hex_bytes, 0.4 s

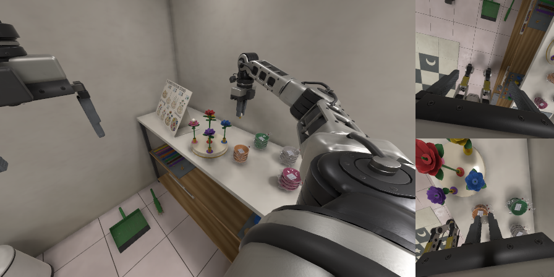R 152 272 593, 0 100 0, 76 0 65, 16. L -247 135 179, 0 100 0, 71 0 71, 110. Base. Head -45 35. Camera 505, 0 57 82, 100 0 0

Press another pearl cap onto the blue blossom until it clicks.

800800800800800800FEF800800800800800800000AB07FF7FC800800
